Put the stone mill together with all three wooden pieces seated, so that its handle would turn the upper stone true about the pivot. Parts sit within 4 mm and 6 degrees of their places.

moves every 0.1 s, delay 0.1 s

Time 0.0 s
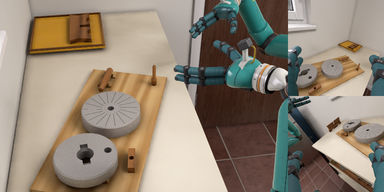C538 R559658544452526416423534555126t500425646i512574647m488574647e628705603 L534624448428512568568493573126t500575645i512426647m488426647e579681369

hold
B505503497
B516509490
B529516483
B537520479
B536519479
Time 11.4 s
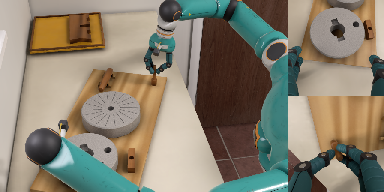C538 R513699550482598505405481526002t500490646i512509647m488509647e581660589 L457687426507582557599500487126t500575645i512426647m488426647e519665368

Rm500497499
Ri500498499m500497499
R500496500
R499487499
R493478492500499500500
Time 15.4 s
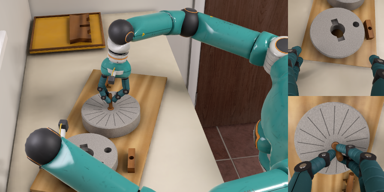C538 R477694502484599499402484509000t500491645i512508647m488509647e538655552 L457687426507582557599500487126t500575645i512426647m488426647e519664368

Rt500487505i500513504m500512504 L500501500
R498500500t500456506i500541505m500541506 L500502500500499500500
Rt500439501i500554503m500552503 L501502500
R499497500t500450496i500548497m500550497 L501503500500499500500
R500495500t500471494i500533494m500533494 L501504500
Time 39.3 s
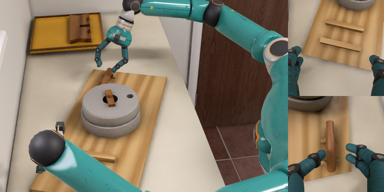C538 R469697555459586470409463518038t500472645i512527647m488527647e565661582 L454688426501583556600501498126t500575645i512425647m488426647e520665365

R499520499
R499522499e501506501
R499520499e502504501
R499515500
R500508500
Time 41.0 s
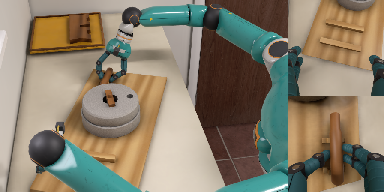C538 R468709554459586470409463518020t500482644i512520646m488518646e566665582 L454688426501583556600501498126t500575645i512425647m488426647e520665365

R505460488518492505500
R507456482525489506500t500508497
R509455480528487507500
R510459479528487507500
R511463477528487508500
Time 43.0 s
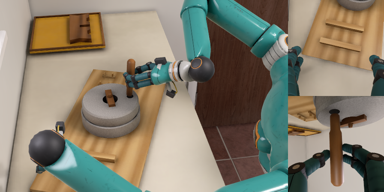C538 R493675505417537542455500411020t500482645i512519646m488518646e545630551 L454688426501583556600501498126t500575645i512425647m488426647e520665365

hold
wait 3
R499500501499500498500e503496501
R497500501498500495500e507488501
R497500501497500495500e508487501
R499503500498500497500
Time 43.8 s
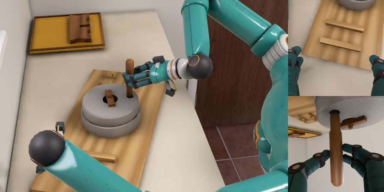C538 R492675505419542541455500411020t500482645i512519646m488518646e547627551 L454688426501583556600501498126t500575645i512425647m488426647e520665365

R500506500
R500506500e499499497
R500506500e500497497
R500505499e499499498
R500505499e499499498
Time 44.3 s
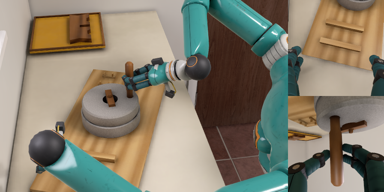C538 R492678506420544541455500411020t500482645i512519646m488518646e547626551 L454688426501583556600501498126t500575645i512425647m488426647e520665365

R500505500e499499498
R500506500e499499498
R500506500
R500506500
R500506500
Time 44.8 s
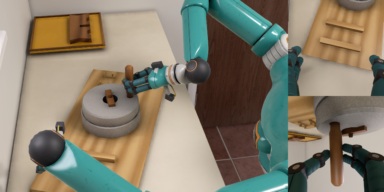C538 R492681505420544541455500411020t500482645i512519646m488518646e547626549 L454688425501583556600501498126t500575645i512425647m488426647e520665365

R500505500
R500503500
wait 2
Rt500507497i500494498m500496499
R500499500t500503499i500498499m500499499
Rt500499500i500501500m500501500
R502498500t500498500i500502500m500502500
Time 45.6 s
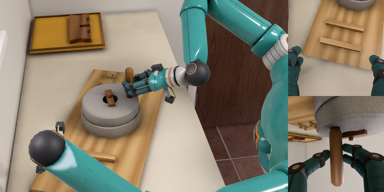C538 R492683505420544541455500411020t500481645i512519646m488518646e546627549 L454688426501583556600501498126t500575645i512425647m488426647e520665365

R508493496t500497500i500503500m500503500
R516486491t500496500i500504500m500504500e505482491
R525476485t500489500i500511500m500511500e510471485
R531468480t500481500i500518500m500519500e512468482
R535462475t500475500i500524500m500525500
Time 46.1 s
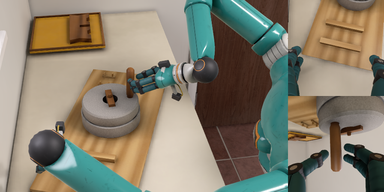C538 R498677502420544541455500411032t500476645i512525647m488524646e548620546 L454688426501583557600501498126t500575645i512425647m488426647e520665365

R534459472t500473500i500527500m500528500
R527467476t500471500i500528500m500527500
R518478483t500471500i500527500m500528500
R509489492t500481500
Ri500510499
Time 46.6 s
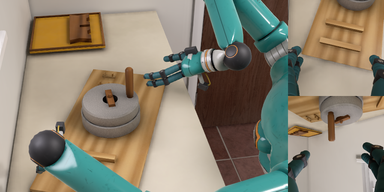C538 R514659490420544541455500411112t500434646i512564648m488563647e554607535 L454688425501582557600501498126t500575645i512425647m488426647e520665365

hold
hold
hold
hold
hold
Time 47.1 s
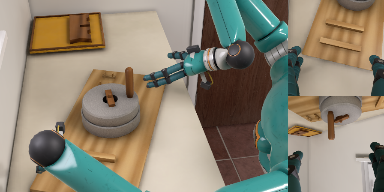C538 R515658489420544541455500411126t500425646i512574647m488574647e554606534 L454688426501583556600501498126t500575645i512425647m488426647e520665365

hold
hold
hold
hold
hold
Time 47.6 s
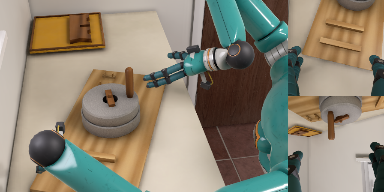C538 R515658489420544541455500411126t500425646i512574647m488574647e554606534 L454688426501583556600501498126t500575645i512425647m488426647e520665365

done
